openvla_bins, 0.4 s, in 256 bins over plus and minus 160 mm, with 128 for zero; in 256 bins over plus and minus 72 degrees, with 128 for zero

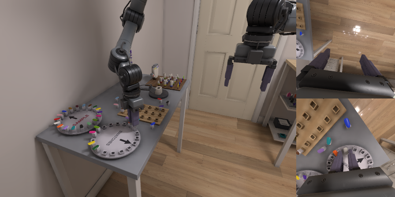R -61 96 697, 2 88 47, 56 38 -73, 19. L 312 -47 527, 2 88 47, 92 17 -36, 94. Base. Camera 477, -2 -88 -47

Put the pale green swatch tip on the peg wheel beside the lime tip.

124 101 163 122 101 112 60 128 128 128 128 128 128 255 128 128 128
